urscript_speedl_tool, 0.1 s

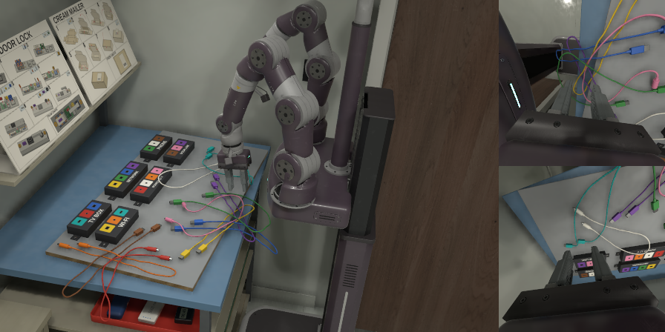R -7 867 1806, -24 97 7, -27 0 -96, 36. L 18 939 1463, 17 98 -5, -94 17 28, 36. Base. Camera 1074, 3 51 86, 100 -6 0

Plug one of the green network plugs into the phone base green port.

speedl(in_tool([0.000, 0.000, 0.000, 0.00, 0.00, 0.00]), a=5) # right
rq_move(157) # right
speedl(in_tool([-0.039, 0.084, 0.020, -0.11, 0.09, 0.65]), a=5) # left
rq_move(156) # left
set_base([0.000, 0.000, 0.00])
